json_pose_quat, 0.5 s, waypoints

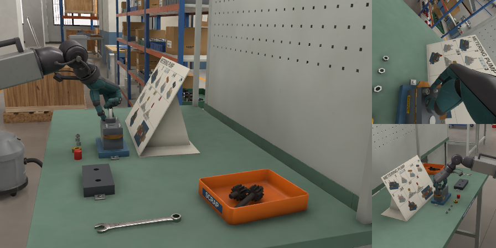R 634 385 102, 24 -10 -97, 38 92 0, 10, tips 17 27 122, 15 67 123, 7 37 87, -8 32 78, -18 32 71. Base. Camera 848 -760 388, 3 96 -26, 100 -2 3
{"arm": {"position": [0.634, 0.385, 0.102], "rotation": [0.127, 0.193, 0.973, -0.026], "gripper": 0.010, "thumb": [0.017, 0.027, 0.122], "index": [0.015, 0.067, 0.123], "middle": [0.007, 0.037, 0.087], "ring": [-0.008, 0.032, 0.078], "little": [-0.018, 0.032, 0.071]}, "base": [0.000, 0.000, 0.000]}

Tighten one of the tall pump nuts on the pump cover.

{"arm": {"position": [0.611, 0.404, 0.102], "rotation": [0.129, 0.194, 0.972, -0.026], "gripper": 0.007, "thumb": [0.016, 0.030, 0.122], "middle": [0.007, 0.036, 0.086], "ring": [-0.008, 0.031, 0.078], "little": [-0.018, 0.032, 0.070]}}
